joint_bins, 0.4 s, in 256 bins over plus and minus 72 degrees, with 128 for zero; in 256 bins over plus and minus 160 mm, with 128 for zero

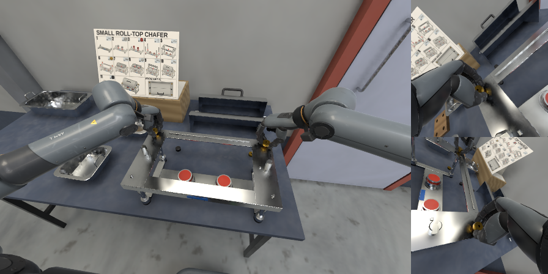R joints 57 84 -58 127 85 -47 8, 531 -160 192, 1 0 -100, 64 77 1, 16, tips 15 32 122, 25 65 124, 6 64 123, -13 41 60. L joints 23 72 -24 128 53 -72 44, 544 248 187, -2 1 -100, -99 16 2, 15, tips 19 -32 122, 25 -62 123, 6 -65 124, -13 -40 63. Torso joints 627. Base. Camera 129 10 603, 70 8 -71, 12 -99 0

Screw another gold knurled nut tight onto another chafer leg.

125 117 124 140 67 90 231 6 128 120 132 129 132 129 128 132 129 128 129 126 136 128 135 107 188 133 32 0 127 131 130 129 127 129 128 127 129 128 128 125 128 128 128 128
